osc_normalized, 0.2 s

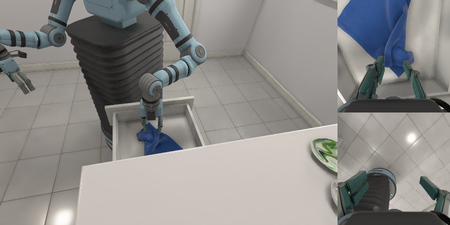R 454 -212 737, 0 0 -100, 0 -100 0, 120. L 265 389 671, 0 1 -100, 59 -81 0, 48. Camera 631 682 1270, -59 -35 -73, -54 84 4

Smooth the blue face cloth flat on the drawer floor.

[0.000, 0.000, 0.000, 0.000, 0.000, 0.000, -1.00, 0.044, -0.058, 0.081, -0.013, 0.013, -0.194, 0.01]
